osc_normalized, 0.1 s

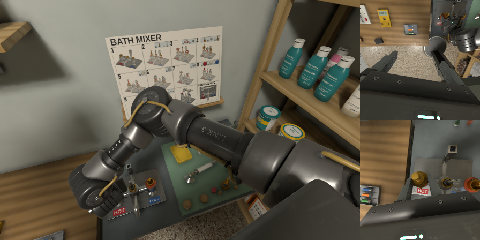R 495 69 134, 56 7 -82, 12 -99 1, 38. L 400 271 531, 0 0 -100, -39 -92 0, 110. Base. Head -27 43. Camera 124 -38 766, 65 -33 -69, -46 -89 0

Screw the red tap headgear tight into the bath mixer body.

[0.000, 0.001, -0.016, 0.000, 0.000, 0.000, 0.49, 0.000, 0.000, 0.000, 0.000, 0.000, 0.000, -1.00, 0.000, 0.000, 0.000, 0.000, 0.000]
